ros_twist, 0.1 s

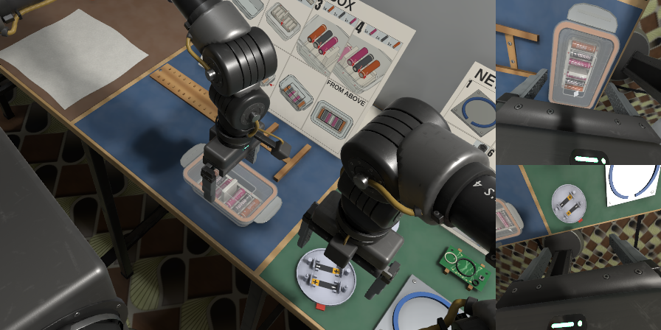R 429 -234 181, 0 0 -100, 15 -99 0, 110. L 459 34 78, 0 0 -100, -99 -16 0, 110. Camera 90 -334 825, 44 39 -81, 74 -66 9

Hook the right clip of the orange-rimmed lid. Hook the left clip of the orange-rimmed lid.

right_twist: {linear: {x: 0.000, y: 0.000, z: 0.000}, angular: {x: 0.00, y: 0.00, z: 0.00}}
right_gripper: {position: 0.110}
left_twist: {linear: {x: 0.003, y: -0.003, z: 0.012}, angular: {x: 0.00, y: 0.00, z: 0.00}}
left_gripper: {position: 0.110}
